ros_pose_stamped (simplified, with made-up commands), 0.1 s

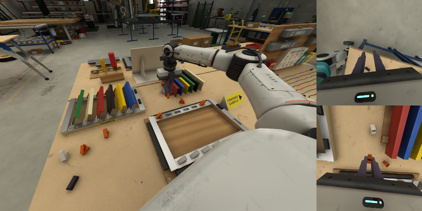R 554 -405 77, 1 -1 -100, -30 -95 1, 15. L 391 350 168, 0 0 -100, 97 22 0, 29. Base. Head -34 43. Camera 138 -47 482, 60 -41 -68, -57 -82 0
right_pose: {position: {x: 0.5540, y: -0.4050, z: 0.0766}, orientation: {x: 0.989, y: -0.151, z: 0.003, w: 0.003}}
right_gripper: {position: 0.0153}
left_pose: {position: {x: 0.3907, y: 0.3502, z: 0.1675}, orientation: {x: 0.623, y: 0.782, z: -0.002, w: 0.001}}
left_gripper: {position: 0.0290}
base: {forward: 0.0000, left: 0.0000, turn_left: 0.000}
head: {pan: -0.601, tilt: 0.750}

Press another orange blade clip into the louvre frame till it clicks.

right_pose: {position: {x: 0.5280, y: -0.4114, z: 0.0896}, orientation: {x: 0.950, y: -0.312, z: -0.001, w: 0.002}}
right_gripper: {position: 0.0001}
left_pose: {position: {x: 0.3906, y: 0.3501, z: 0.1677}, orientation: {x: 0.623, y: 0.782, z: -0.001, w: 0.001}}
head: {pan: -0.599, tilt: 0.750}
